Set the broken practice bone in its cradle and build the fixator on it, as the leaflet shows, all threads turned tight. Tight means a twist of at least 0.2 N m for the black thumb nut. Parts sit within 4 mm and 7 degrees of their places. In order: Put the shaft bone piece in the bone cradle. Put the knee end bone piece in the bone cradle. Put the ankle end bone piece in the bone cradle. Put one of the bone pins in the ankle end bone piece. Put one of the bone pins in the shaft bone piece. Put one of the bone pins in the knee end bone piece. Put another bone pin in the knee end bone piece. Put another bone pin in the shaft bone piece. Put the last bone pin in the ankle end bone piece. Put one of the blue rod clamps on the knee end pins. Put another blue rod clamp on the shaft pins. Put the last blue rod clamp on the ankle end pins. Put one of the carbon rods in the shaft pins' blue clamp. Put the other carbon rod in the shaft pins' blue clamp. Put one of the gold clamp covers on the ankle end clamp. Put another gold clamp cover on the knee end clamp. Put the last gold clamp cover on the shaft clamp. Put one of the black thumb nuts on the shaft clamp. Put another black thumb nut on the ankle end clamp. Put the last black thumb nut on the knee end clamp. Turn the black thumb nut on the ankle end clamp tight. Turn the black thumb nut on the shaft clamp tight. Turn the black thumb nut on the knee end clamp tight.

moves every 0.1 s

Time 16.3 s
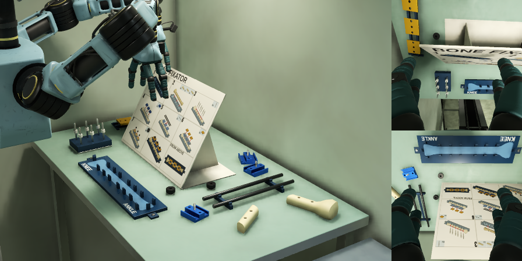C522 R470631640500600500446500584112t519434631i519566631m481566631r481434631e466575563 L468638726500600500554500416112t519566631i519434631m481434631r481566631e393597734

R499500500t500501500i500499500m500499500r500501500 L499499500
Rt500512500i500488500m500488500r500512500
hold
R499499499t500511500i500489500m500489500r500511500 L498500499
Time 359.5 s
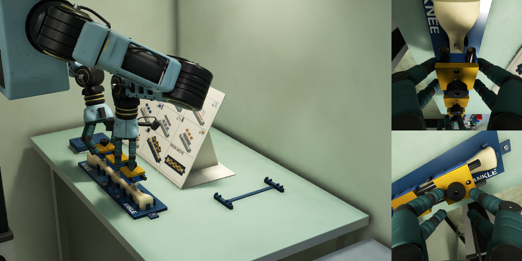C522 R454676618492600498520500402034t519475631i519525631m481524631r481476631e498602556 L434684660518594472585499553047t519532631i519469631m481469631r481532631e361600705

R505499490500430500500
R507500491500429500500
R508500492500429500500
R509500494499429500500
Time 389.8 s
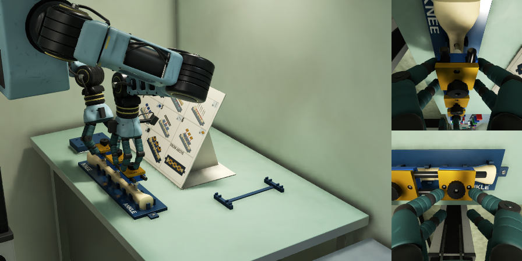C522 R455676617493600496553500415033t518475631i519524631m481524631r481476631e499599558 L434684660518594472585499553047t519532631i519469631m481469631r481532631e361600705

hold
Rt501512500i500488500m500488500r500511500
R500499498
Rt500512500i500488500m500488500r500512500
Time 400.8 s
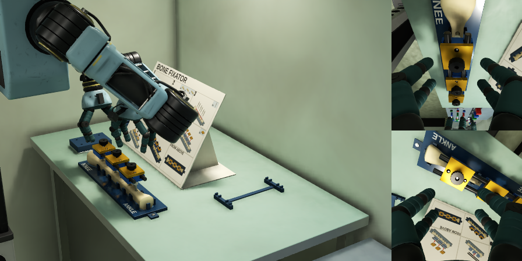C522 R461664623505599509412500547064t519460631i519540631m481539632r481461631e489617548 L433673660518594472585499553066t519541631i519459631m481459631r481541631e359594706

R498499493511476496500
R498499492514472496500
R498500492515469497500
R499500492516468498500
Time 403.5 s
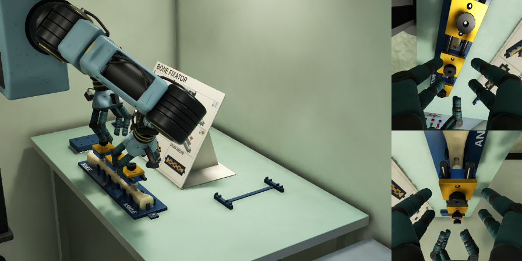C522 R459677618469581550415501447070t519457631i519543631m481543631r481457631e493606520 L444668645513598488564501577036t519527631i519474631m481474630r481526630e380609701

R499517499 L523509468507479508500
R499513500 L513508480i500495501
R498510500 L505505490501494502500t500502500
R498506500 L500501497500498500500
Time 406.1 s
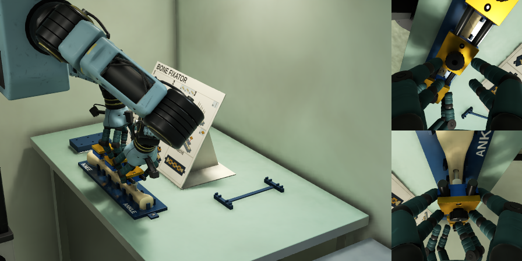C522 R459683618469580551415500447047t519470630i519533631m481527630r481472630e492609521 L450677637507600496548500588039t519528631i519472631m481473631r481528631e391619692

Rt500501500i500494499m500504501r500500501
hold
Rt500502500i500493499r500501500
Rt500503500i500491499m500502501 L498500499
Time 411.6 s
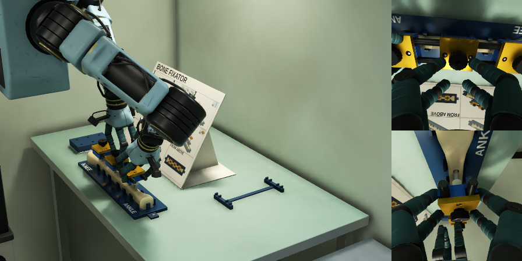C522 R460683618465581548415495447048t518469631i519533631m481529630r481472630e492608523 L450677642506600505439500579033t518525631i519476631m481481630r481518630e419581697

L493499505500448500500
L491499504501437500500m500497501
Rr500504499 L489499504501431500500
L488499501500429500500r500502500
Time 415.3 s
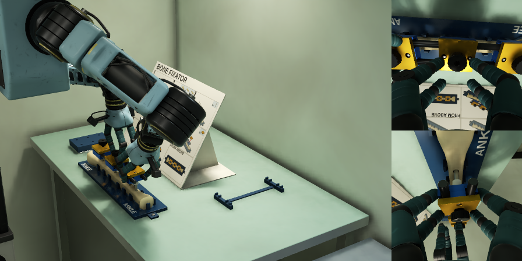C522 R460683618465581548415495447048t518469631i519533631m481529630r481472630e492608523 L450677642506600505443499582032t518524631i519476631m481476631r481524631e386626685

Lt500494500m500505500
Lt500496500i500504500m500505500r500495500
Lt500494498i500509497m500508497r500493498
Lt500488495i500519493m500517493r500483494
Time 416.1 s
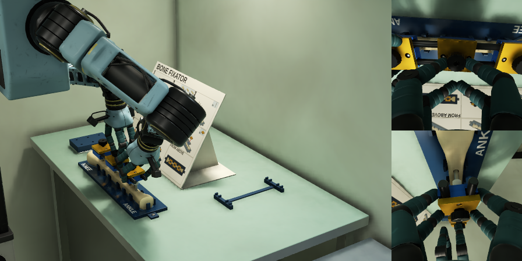C522 R460683618465581548415495447048t518469631i519534631m481529630r481472630e492608523 L450677642506600505444499583020t518517631i519482631m481494626r481507627e386626685

L501499496500527500500t500492498i500513496m500498501r500502501
L501499493500545500500t500494498i500511496m500497501r500503501
L502499491500558500500t500495499i500510497m500496502r500503501
L500499490500567500500t500496499i500507498m500495502r500505502
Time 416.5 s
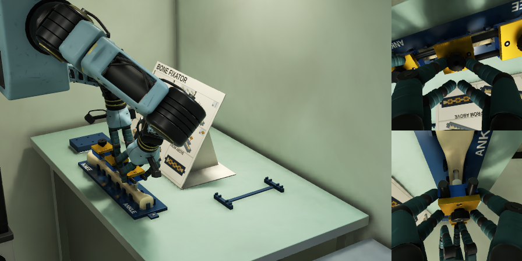C522 R460683618465581548415495447048t518469631i519534631m481529630r481472630e492608523 L450677640508600502483499599021t518518631i519481631m481491628r481509628e388623688

L498499490500570500500i500508498
L495499490500571500500i500507498
L494499491499572500500m500498501
L492500492499572500500t500496499
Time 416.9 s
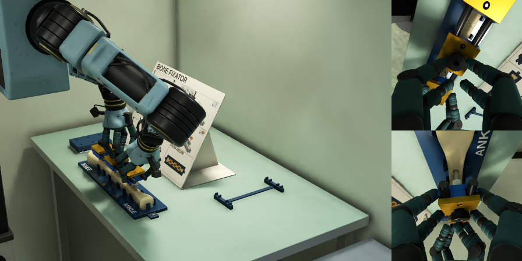C522 R460683618465581548415495447048t518469631i519534631m481529630r481472630e492608523 L450677636507600496560499580021t518518631i519481631m481488629r481513629e392617693

L491500494500572500500r500501500e514480512
L489500496500572500500
L489499498500572500500
L489500500500571500500
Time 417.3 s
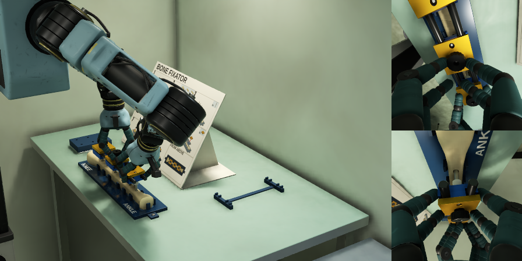C522 R460683618465581548415495447048t518469631i519534631m481529630r481472630e492608523 L446677634502600492600499509021t518518631i519481631m481487630r481514630e397611696

L489500502500571500500
L489500504500572500500
L490499506500572501500
L492499508500572501500
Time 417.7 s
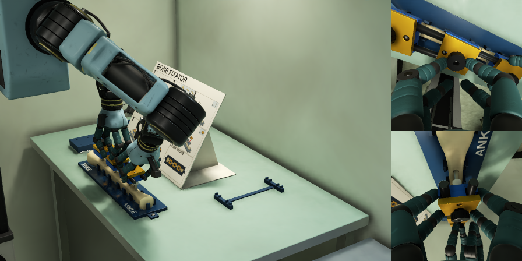C522 R460683618465581548415495448048t518469631i519534631m481529630r481472630e492608523 L443677636495600494574499433021t518518631i519481631m481487630r481514630e401606698

L494500509500572500500
L497500510500572500500
L498500510500572500500
L501499510500571500500
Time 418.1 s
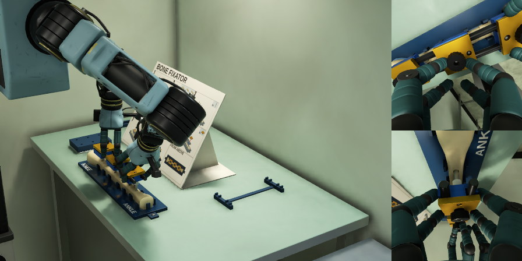C522 R460683618466581548415495448048t518469631i519534631m481529630r481472630e492608523 L442677639492600500501500400021t518518631i519481631m481487630r481514630e405600700

L503500510500571500500
L505500509500571500500e517479500
L506500508500572500500
L508499506500572500500
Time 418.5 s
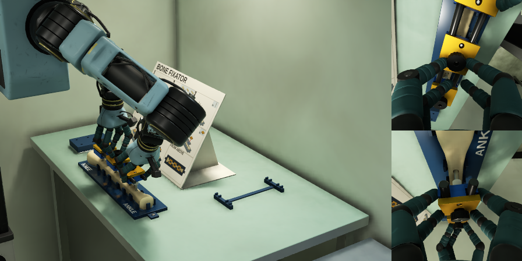C522 R460683618466581548415495448048t518469631i519534631m481529630r481472630e492608523 L443677642494600506427500431021t518518631i519481631m481487630r481514630e410593700

L509500504500572500500
L510500502500572500500
L510500500501572500500
L510500498501572500500
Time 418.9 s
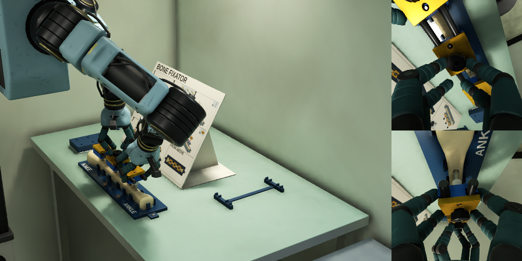C522 R460683618465581548415495447048t518469631i519534631m481529630r481472630e492608523 L447677644501600508400500508021t518518631i519481631m481487630r481514630e415587699

L509500496501570500500
L508500495500563501500
L506500495500553501500
L503500496500535500500
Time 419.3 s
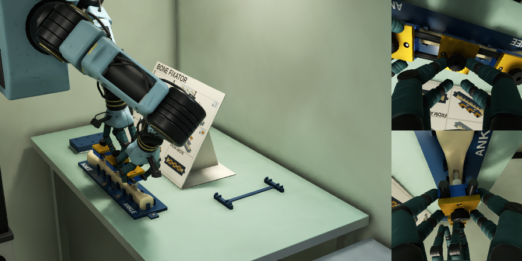C522 R460683618465581548415495447048t518469631i519534631m481529630r481472630e492608523 L450677642505600506432499574021t518518631i519481631m481487630r481514630e420581697

hold
hold
hold
hold
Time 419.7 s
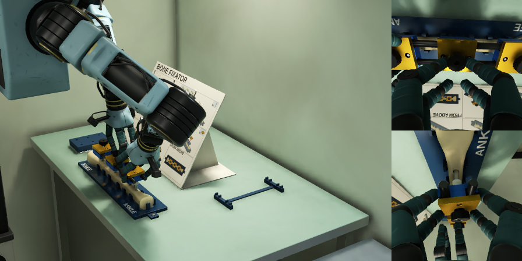C522 R460683618465581548415495447048t518469631i519534631m481529630r481472630e492608523 L450677642507600505445500583022t518519631i519481631m481487630r481514630e420580696

L499499500500500500500t500497499i500505498
Lt500499500i500502500
Lt500501500i500499500m500499500r500501500
L499499500500498500500t500503500i500497500m500496500r500504500
L498499501500488500500t500505500i500495500m500494500r500506500
L496499503500474500500t500506500i500494500m500491501r500508501
L494499504500455500500t500504500i500497500m500492501r500507501
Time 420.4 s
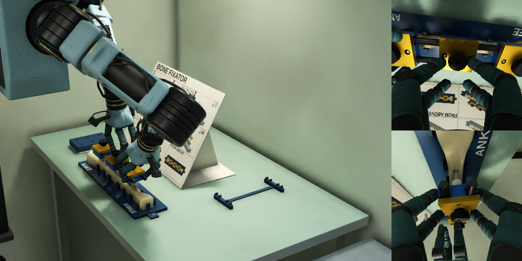C522 R460683618465581548415495447048t518469631i519534631m481529630r481472630e492608523 L450677642506600506435499576031t518523631i519476632m481482630r481519630e420581697

L492498505500441500500t500501500m500494501r500505501
L489499504500433500500r500503501
L488499503500430500500r500502501
L488499501500429500500
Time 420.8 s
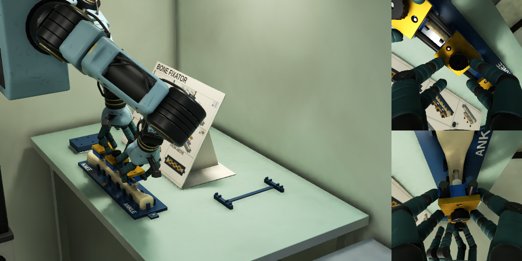C522 R460683618465581548415495447048t518469631i519534631m481529630r481472630e492608523 L447677643501600508401499515033t518525631i519475632m481477631r481524631e415586699

L488499498500428500500m500499500r500501500
L489500496501428500500
L490500494501428500500
L492500492501429500500
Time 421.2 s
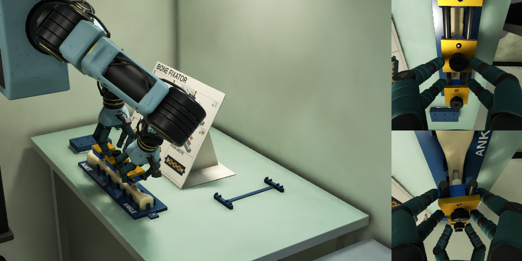C522 R460683618465581548415495447048t518469631i519534631m481529630r481472630e492608523 L444677643494600506422499437033t518525631i519475632m481476631r481524631e411593700

L493500491500429500500
L495500490500428500500
L497500489500428500500
L499500489500428500500
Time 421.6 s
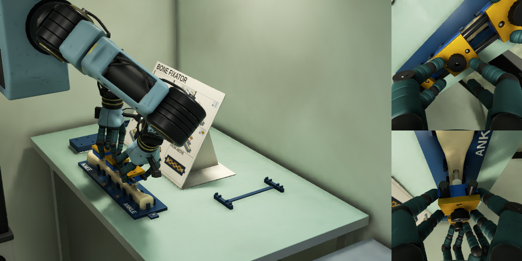C522 R460683618465581548415495447048t518469631i519534631m481529630r481472630e492608523 L442677639491600500494499400033t518525631i519475632m481476631r481525631e406599700

L501500490500429500500
L503500490500429500500
L505500491501429500500
L507500493501428500500e489514496
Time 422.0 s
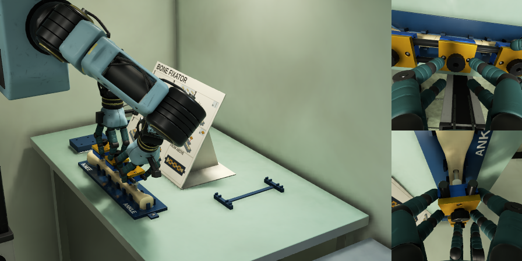C522 R460683618465581548415495447048t518469631i519534631m481529630r481472630e492608523 L443677636494600494569500428033t518525631i519475632m481476631r481525631e401605699

L508500495501428500500
L509499497500428499500
L509500499500428499500
L509500501500428499500
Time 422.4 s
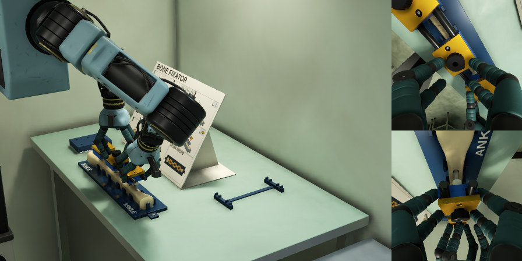C522 R460683618465581548415495447048t518469631i519534631m481529630r481472630e492608523 L446677635500600492600500502033t518525631i519475632m481476631r481525631e397610697

L509500503500429500500
L508499505500429500500
L507500507500429500500
L505500508500428500500
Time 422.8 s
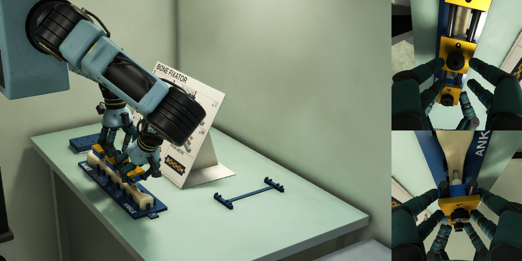C522 R460683618465581548415495447048t518469631i519534631m481529630r481472630e492608523 L450677636506600495566500575033t518525631i519475632m481476631r481525631e393616693

L503501509501428500500e489516488
L501501510501428500500e489516487
L499501510501430500500e489516486
L497501509500436499500e488515486
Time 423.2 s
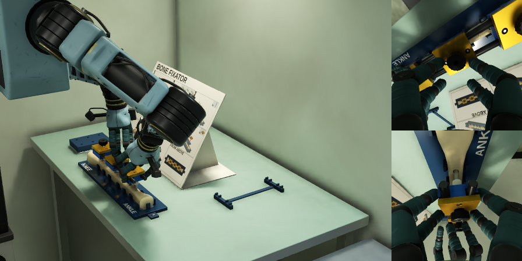C522 R460683618465581548415495447048t518469631i519534631m481529630r481472630e492608523 L451677640508600501489499599033t518525631i519475632m481476631r481525631e389622689

L496501507500447499500
L497501504500465499500
L498500502
L499500500500494500500
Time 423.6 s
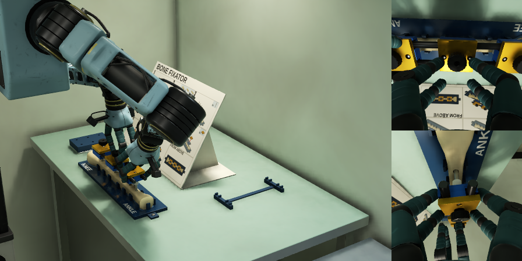C522 R460683618465581548415495447048t518469631i519534631m481529630r481472630e492608523 L450677642507600505444500583033t518525631i519475632m481476631r481525631e386625686

hold
hold
hold
Lt500494500i500506500m500505500r500495500
L498499500
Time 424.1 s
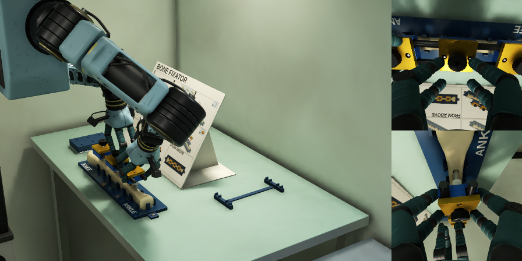C522 R460683618465581548415495447048t518469631i519534631m481529630r481472630e492608523 L450677642507600505443500582032t518524631i519476632m481476631r481524631e386625686

Lt500494499i500506499
Li500504499m500504500r500495500
Lt500494498i500509497m500507498r500493498
Lt500489496i500518493m500516494r500484494
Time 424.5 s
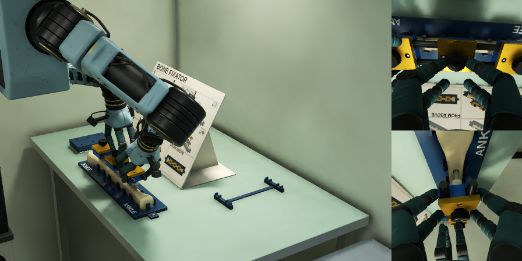C522 R460683618465581548415495447048t518469631i519534631m481529630r481472630e492608523 L450677642507600505443500582022t518519631i519480631m481482631r481518631e386625686

Lt500484494i500526489m500522490r500478490
Lt500485494i500523490m500516492r500484492
Lt500486495i500521491m500508497r500493497
Lt500490497i500515495m500501500r500499500
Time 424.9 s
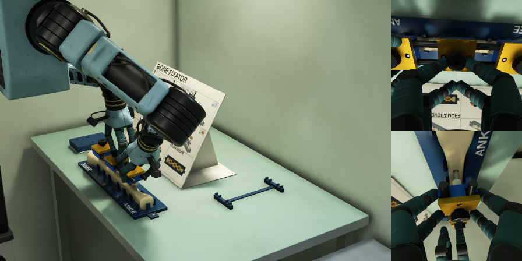C522 R460683618465581548415495447048t518469631i519534631m481529630r481472630e492608523 L450677642507600505443500582019t518518630i519482631m481494626r481506626e386625686

L500499499500507500500t500494499i500509498m500494503r500506503
L501499497500519500500t500496499i500506498m500493503r500507503
L501499495500536500500t500496499i500506498m500493502r500507502
L502500492500552500500m500495502r500505502
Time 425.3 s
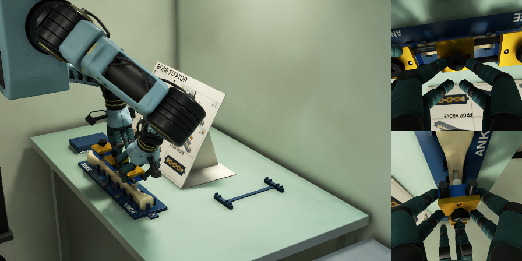C522 R460683618465581548415495447048t518469631i519534631m481529630r481472630e492608523 L450677641508600503466500594021t518518631i519481631m481488629r481512629e387624687

L500500490500563500500
L499500490500569500500
L497500490500571500500t500495499i500509498m500501500r500499500
L495500491500572500500i500510497m500502499r500498499
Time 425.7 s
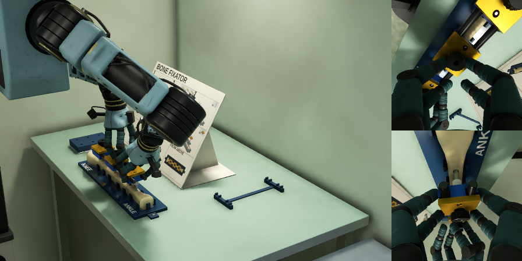C522 R460683618465581548415495447048t518469631i519534631m481529630r481472630e492608523 L450677637508600497542499591021t518518631i519481631m481486630r481514630e391619691

L493500492500572500500t500494499m500503499r500497499e515481513
L491500493500572500500t500494498e514480513
L490500495500572500500t500495498i500509497r500499499
L489500497500571500500t500496499i500507498m500498501r500502501
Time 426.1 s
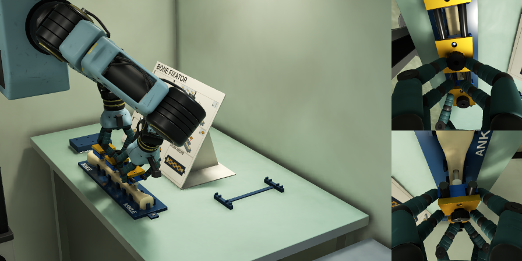C522 R460683618465581548415495447048t518469631i519534631m481529630r481472630e492608523 L447677635503600493595499530021t518518631i519481631m481488629r481512629e396613695

L489500499500571500500t500497499i500506498m500497501r500503501
L488500501500571501500
L489500503500572501500
L490500505499572501500t500496499i500507498
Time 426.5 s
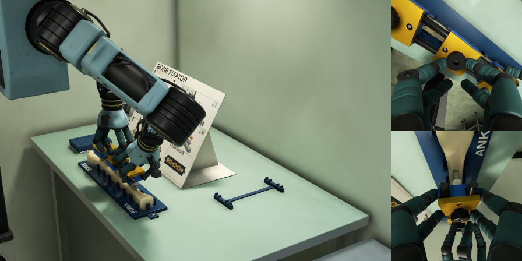C522 R460683618465581548415495448048t518469631i519534631m481529630r481472630e492608523 L444678635496600493587500450021t519518631i519481631m481486630r481514630e400607698

L492500507499572500500t500495498i500509497m500502499r500498499
L493500509500572500500i500510497m500503499r500497499
L495500510500572500500t500494499
L497499510500572500500t500494498i500512496m500504498r500497498
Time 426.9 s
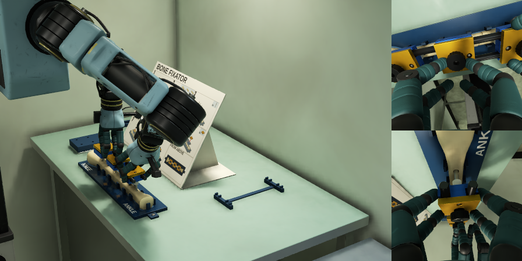C522 R460683618466581548415495448048t518469631i519534631m481529630r481472630e492608523 L442678638492600498522500402021t519518631i519481631m481488629r481512629e404602699

L500499510500572500500t500493498r500497499
L502500510500572500500t500494498i500511496m500501499r500499499e517479501
L504500510500572500500i500510497m500499501r500501501
L506500509500571500500t500495499
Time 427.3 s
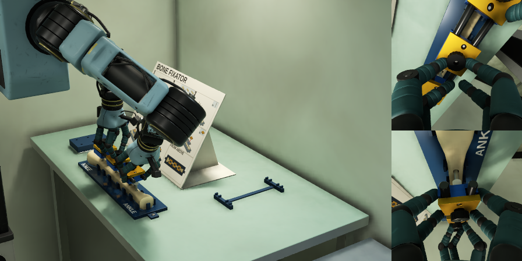C522 R460683618466581548415495448048t518469631i519534631m481529630r481472630e492608523 L442678642493600504442500418020t519517631i519481631m481489628r481511628e409595700

L507500507500571500500m500498501
L509500505500572500500i500509497
L509500503500572500500t500495499i500508498m500498501r500502501
L510500501501572500500t500496499i500506499m500497501r500503501
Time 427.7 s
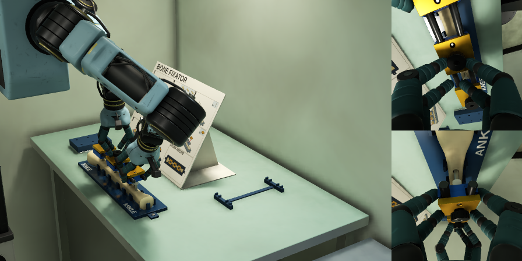C522 R460683618465581548415495448048t518469631i519534631m481529630r481472630e492608523 L446678644499600508401500487021t519518631i519481631m481488629r481512629e413589699

L510500499501572500500m500497501r500503501
L510500497501572500500t500497499i500505499m500497501r500503501
L509500495500567500500i500504499m500497501r500503501
Rt501503500i499491499r499503500 L507500495500559501500t500498499
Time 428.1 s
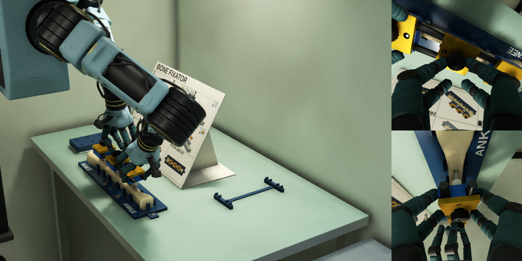C522 R460683618465581548415495447048t518469631i519534631m481529630r481472630e492608523 L449678643505600507422500563021t519518631i519481631m481484630r481515630e418583698

Ri499491499r499503500 L504500495500544500500t500497499i500505499m500499500r500501500
Ri499491499r499503500 L501500497500526500500t500496499i500506498m500501499r500499499
Ri499491498r499503499 Lt500494498i500509497m500504498r500496498
L499500500t500495499i500507498m500502499r500498499
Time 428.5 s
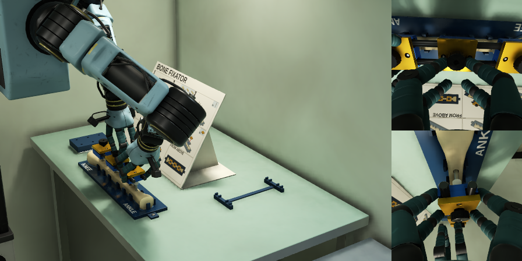C522 R460683618465581548415495447048t519469631i519534631m481529630r481472630e492608523 L450678642507600505445500583021t519518631i519481631m481486629r481514629e420580696

Ri499492499m500500501r499502500 Lt500496499
Rt500502500i499492499 Lr500501500
Ri499492499
Ri499492499m500501500 Lt500497499i500504499
Lt500499500i500501500r500499500
Ri499493499r500502499 L499499500t500501500i500499500m500499500r500501500
Ri499493499m500502500r500501499 Lt500504500i500497500m500496500r500503500
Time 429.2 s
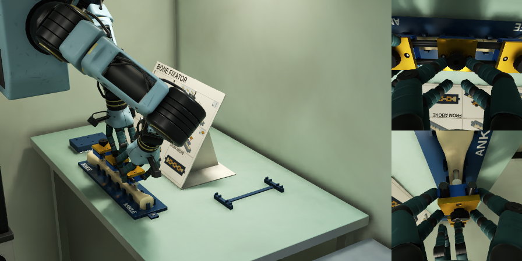C522 R460683618465581548415495447049t519469631i519534631m481529631r481472631e492608523 L450678642507600505445500583022t519519631i519480632m481486629r481514629e420579696

Ri499493499m500501500 L499499500500497500500t500506500i500495500m500494501r500506501
Ri499492499r500502500 L498499501500486500500t500506500i500494500m500492501r500507501
Rt500504499i499490498m500499500r500504499 L496499502500472500500t500503499i500497499m500493501r500507501
Ri499489498 L493499504500455500500t500501500i500499500m500495501
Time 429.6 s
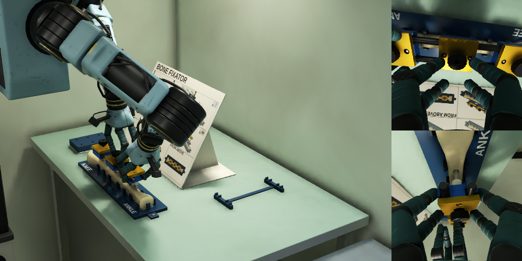C522 R460683618465581548415495447049t519469631i519533631m481529630r481472630e492608523 L450677642506600505434500575034t519525631i519475631m481479630r481521630e420580697

L491498505500442500500m500497501r500504501
Ri499491499 L489499504500434500500m500498501
L489499502500431500500
Ri499490499r500504500 L489499500501430500500
